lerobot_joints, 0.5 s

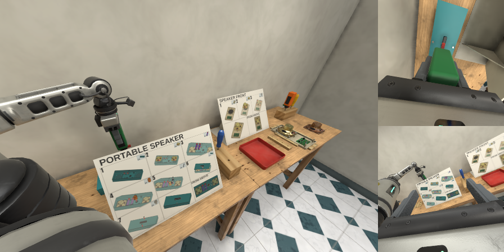R joints -25 40 59 139 -45 73 -26, 264 -243 404, 42 91 -7, 87 -42 -25, 110. L joints 91 105 -89 109 -90 92 -23, 282 518 226, 1 0 -100, -45 -89 0, 42. Torso joints 470. Base. Head 34 34. Camera 113 50 561, 68 47 -56, 57 -83 0
{"right_j1.pos": -25.1, "right_j2.pos": 39.7, "right_j3.pos": 58.8, "right_j4.pos": 138.6, "right_j5.pos": -44.6, "right_j6.pos": 73.2, "right_j7.pos": -26.0, "right_grip.pos": 100, "left_j1.pos": 91.4, "left_j2.pos": 105.2, "left_j3.pos": -88.9, "left_j4.pos": 108.6, "left_j5.pos": -89.6, "left_j6.pos": 91.9, "left_j7.pos": -23.5, "left_grip.pos": 38, "t1.pos": 469.6, "forward.pos": 0.0, "left.pos": 0.0, "turn_left.pos": 0.0, "pan.pos": 34.4, "tilt.pos": 34.4}

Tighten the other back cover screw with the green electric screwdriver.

{"right_j1.pos": -25.2, "right_j2.pos": 39.6, "right_j3.pos": 58.8, "right_j4.pos": 138.6, "right_j5.pos": -44.6, "right_j6.pos": 73.3, "right_j7.pos": -26.0, "right_grip.pos": 100, "left_j1.pos": 92.6, "left_j2.pos": 109.7, "left_j3.pos": -90.5, "left_j4.pos": 121.5, "left_j5.pos": -89.8, "left_j6.pos": 91.7, "left_j7.pos": -17.8, "left_grip.pos": 29, "t1.pos": 469.2, "forward.pos": 0.0, "left.pos": 0.0, "turn_left.pos": 0.0, "pan.pos": 34.6, "tilt.pos": 34.5}
